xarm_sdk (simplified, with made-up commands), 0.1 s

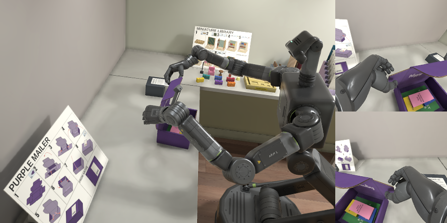R 653 -106 969, 1 71 -71, 100 -1 0, 27, tips 15 26 124, 21 68 126, 4 68 125, -12 68 122, -28 70 109. L 659 216 969, -1 -71 -71, -100 1 0, 29, tips 15 -25 124, 21 -69 125, 4 -68 125, -12 -68 122, -28 -71 109. Base. Camera 463 1190 1658, 13 -82 -56, -97 -21 9
right.set_servo_cartesian([653.1, -105.7, 969.4, 179.9, -45.0, 89.2])
right.set_gripper_position(238)
right.move_thumb(15.2, 26.4, 124.5)
right.move_index(20.6, 68.2, 125.5)
right.move_middle(4.3, 68.2, 125.4)
right.move_ring(-12.4, 67.6, 122.1)
right.move_little(-27.7, 70.3, 109.1)
left.set_servo_cartesian([658.9, 215.7, 969.4, -179.9, -44.9, -90.8])
left.set_gripper_position(253)
left.move_thumb(15.2, -24.8, 124.0)
left.move_index(21.0, -69.0, 125.1)
left.move_middle(4.1, -67.9, 125.3)
left.move_ring(-12.3, -68.0, 121.9)
left.move_little(-27.5, -70.5, 109.2)
base.move(0.0, 0.0, 0.0)

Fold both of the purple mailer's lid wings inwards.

right.set_servo_cartesian([651.7, -106.0, 969.3, 180.0, -45.0, 88.6])
right.set_gripper_position(164)
right.move_thumb(15.2, 31.4, 124.5)
right.move_index(20.6, 62.2, 125.5)
right.move_middle(4.3, 63.2, 125.4)
right.move_ring(-12.4, 61.6, 122.1)
right.move_little(-27.7, 65.3, 109.1)
left.set_servo_cartesian([657.5, 215.3, 969.2, -180.0, -44.9, -91.3])
left.set_gripper_position(198)
left.move_thumb(15.3, -27.8, 124.0)
left.move_index(21.0, -65.0, 125.1)
left.move_middle(4.1, -62.9, 125.3)
left.move_ring(-12.3, -61.9, 121.9)
left.move_little(-27.5, -65.5, 109.2)
base.move(0.1, 0.0, 0.0)
